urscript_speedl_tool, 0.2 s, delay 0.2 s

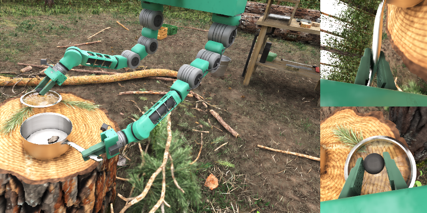R -550 532 873, -58 59 -56, -72 -4 70, 40. L -242 581 521, -79 6 -61, 0 99 10, 14. Camera 1252, 4 55 84, 100 -7 0

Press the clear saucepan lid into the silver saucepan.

speedl(in_tool([0.000, 0.000, 0.000, 0.00, 0.00, 0.00]), a=5) # right
rq_move(182) # right
speedl(in_tool([0.000, 0.000, 0.000, 0.00, 0.00, 0.00]), a=5) # left
rq_move(236) # left
